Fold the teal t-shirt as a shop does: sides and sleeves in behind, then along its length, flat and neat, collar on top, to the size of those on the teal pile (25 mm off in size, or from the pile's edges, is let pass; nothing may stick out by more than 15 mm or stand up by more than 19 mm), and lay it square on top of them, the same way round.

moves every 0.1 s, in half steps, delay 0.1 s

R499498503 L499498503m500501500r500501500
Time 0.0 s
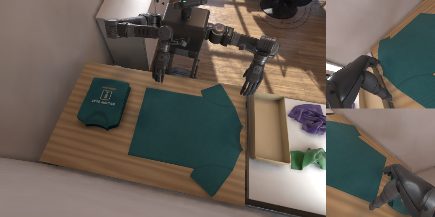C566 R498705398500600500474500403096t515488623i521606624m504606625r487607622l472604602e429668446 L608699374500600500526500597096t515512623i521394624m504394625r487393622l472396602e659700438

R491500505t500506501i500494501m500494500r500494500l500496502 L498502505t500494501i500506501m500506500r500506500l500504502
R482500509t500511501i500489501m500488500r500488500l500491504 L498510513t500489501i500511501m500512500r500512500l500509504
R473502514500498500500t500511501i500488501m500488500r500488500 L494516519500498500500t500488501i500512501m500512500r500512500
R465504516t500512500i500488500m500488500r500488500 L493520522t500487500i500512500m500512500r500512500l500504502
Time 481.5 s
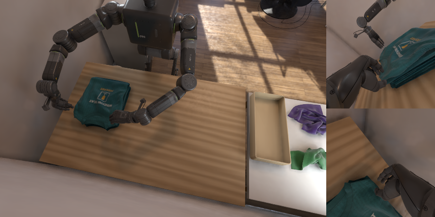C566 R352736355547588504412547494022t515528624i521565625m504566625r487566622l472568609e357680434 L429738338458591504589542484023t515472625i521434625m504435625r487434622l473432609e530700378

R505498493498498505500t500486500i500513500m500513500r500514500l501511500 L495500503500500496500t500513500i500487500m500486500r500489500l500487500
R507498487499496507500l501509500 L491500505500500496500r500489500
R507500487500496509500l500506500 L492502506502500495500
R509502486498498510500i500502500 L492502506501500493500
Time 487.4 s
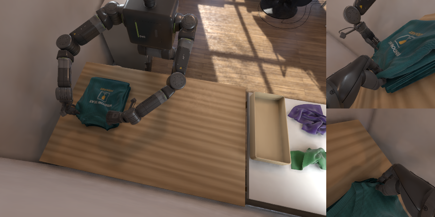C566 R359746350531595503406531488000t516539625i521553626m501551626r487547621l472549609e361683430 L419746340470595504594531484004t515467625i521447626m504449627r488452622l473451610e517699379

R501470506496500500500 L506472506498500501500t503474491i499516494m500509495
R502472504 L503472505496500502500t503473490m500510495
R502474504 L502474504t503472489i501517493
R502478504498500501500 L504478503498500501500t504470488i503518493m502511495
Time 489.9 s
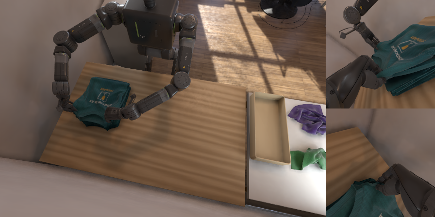C566 R359735351530595499405529487000t516539625i521553626m501551626r487547621l472549609e357679435 L420736342469595500594531482002t516466625i521448626m501450627r488452622l473451610e523694376

R504458512494500501500 L506460511492500502500
R504456512492500502500 L507456512494500501500
R501452515492500502500 L507454514492500502500e520470491
R503448519492500502500 L507452517492500502500
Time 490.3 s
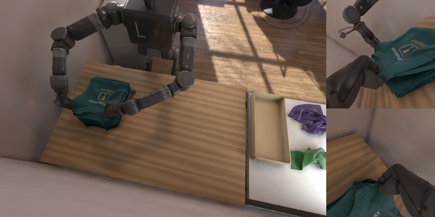C566 R360728352529596494405528485000t516540625i521553626m501551626r487547621l472549609e355677437 L421729343468595495593531481002t516466625i521448626m501450627r488452622l473451610e526691375

R504448520491500500500 L508450519492500502500
R508446523489500501500 L508448523490500503500
R507444526490500503500 L509446525490500503500
R507442530492500502500 L509446529492500502500
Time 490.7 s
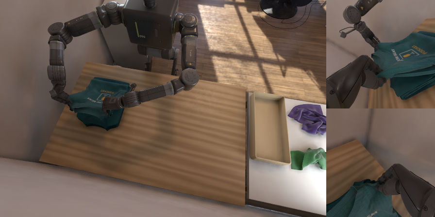C566 R360717356528595487405526483000t516540625i521553626m501551626r487547621l472549609e351673443 L421718347466593489593531479002t516466625i521448626m501450627r488452622l473451610e532685373

R509440534491500500500 L511444533492500502500
R510442540489500501500 L512444539489500501500e525454496
R510442545490500503500 L512444544489500501500
R511444546490500503500 L510446545490500503500
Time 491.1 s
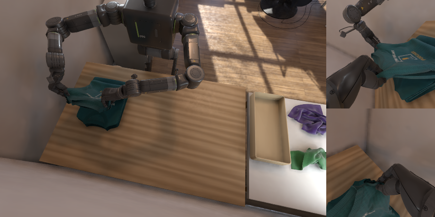C566 R361705363527594480404523482000t516540625i521553626m501551626r487547621l472549609e348670451 L423707353465592482592530477002t516466625i521448626m501450627r488452622l473451610e537677372

R512446548489500501500 L511448546490500503500
R513450550489500501500 L512452548489500501500
R513452554490500503500 L512454553489502501500
R513454554492500502500 L513456554490502503500
